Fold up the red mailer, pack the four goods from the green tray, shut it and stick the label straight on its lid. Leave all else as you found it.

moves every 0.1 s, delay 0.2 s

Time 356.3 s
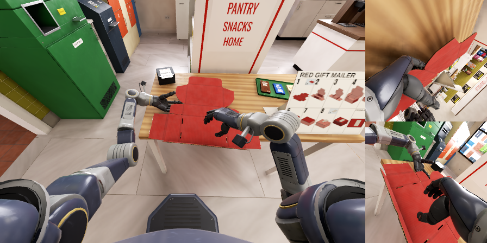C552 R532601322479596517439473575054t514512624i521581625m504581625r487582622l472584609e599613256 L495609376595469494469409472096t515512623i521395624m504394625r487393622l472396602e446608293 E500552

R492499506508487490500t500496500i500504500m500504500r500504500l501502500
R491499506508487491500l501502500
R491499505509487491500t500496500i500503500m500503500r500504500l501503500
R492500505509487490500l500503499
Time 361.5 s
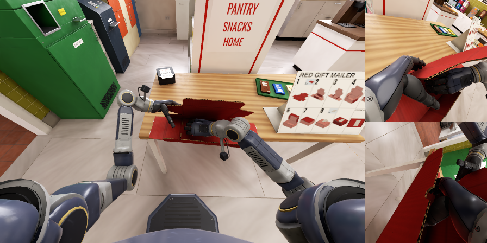C552 R521627333501584554400497507080t516499624i521595625m504594625r487595622l473595607e601610260 L499607337570556456454490412096t515512623i521395624m504395625r488392622l472396602e446622273 E500552

L503508486504500506500r500505501
L502506491m500504501r500507501
L502504494499501502500r500509502
L502502499497502500500m499507501r500510502
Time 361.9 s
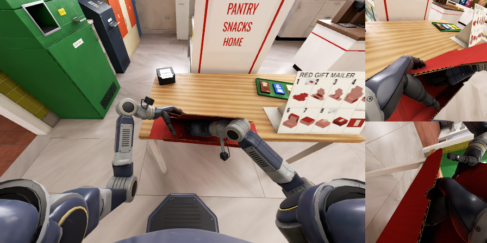C552 R521627333500584555400497506080t515499624i521594626m504594625r487595622l473595607e601610260 L499611332566566464457495410096t515512623i521395624m505391625r488389620l472396602e446625267 E500552

L501499503495502498500m499508502r500511503
L500495508493502496500t500501500m500508502r500511503
L499492513491503494500m500507501r500510503
L498491516490503493500m500506501r500509502
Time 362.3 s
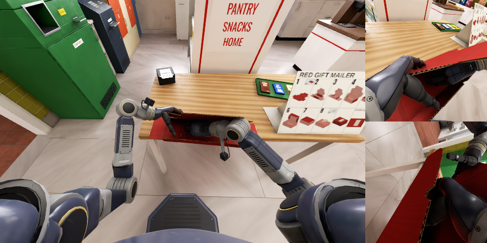C552 R521627333500584555400497506080t515499624i521595626m504594625r487595622l473595607e601610260 L499610333567564462456494411096t515512623i521395624m504393625r487391621l472396602e446624269 E500552

Rt501499500 L498491518489502492500
L498493519489501491500m500502500
Ri507502500 L497494519488501490500t501499500r501504501
L497496519486500490500m500497499r501502501
